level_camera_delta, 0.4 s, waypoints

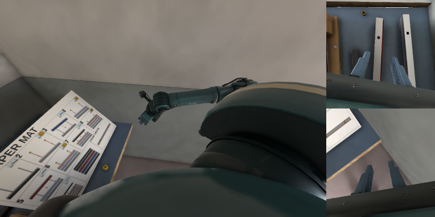R -100 480 393, -45 85 27, 52 0 85, 34. L -712 487 -200, -19 87 -45, -92 0 39, 46. Base. Camera 608, 0 71 70, 100 0 0

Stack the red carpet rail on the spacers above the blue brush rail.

R500500500 L487542474500481501500
